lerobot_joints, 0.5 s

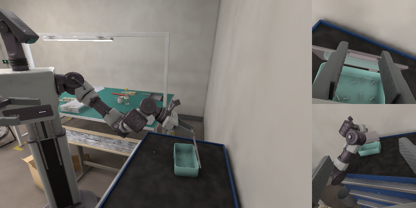R joints 60 29 -29 139 -58 -19 -70, 433 67 330, 32 94 -7, 94 -33 -12, 104. L joints 40 34 -4 92 82 -76 141, 575 632 174, 50 73 -46, 83 -56 0, 47. Torso joints 782. Camera 996 208 522, -81 46 -36, 48 88 2
{"right_j1.pos": 59.9, "right_j2.pos": 28.6, "right_j3.pos": -29.3, "right_j4.pos": 139.4, "right_j5.pos": -58.0, "right_j6.pos": -18.5, "right_j7.pos": -69.8, "right_grip.pos": 100, "left_j1.pos": 39.9, "left_j2.pos": 34.2, "left_j3.pos": -4.5, "left_j4.pos": 92.5, "left_j5.pos": 82.1, "left_j6.pos": -76.2, "left_j7.pos": 141.0, "left_grip.pos": 45, "t1.pos": 781.6}

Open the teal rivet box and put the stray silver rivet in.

{"right_j1.pos": 59.9, "right_j2.pos": 28.7, "right_j3.pos": -29.3, "right_j4.pos": 139.4, "right_j5.pos": -58.0, "right_j6.pos": -18.4, "right_j7.pos": -69.7, "right_grip.pos": 100, "left_j1.pos": 60.2, "left_j2.pos": 37.0, "left_j3.pos": -5.7, "left_j4.pos": 62.6, "left_j5.pos": 69.6, "left_j6.pos": -91.1, "left_j7.pos": 144.0, "left_grip.pos": 36, "t1.pos": 781.2}
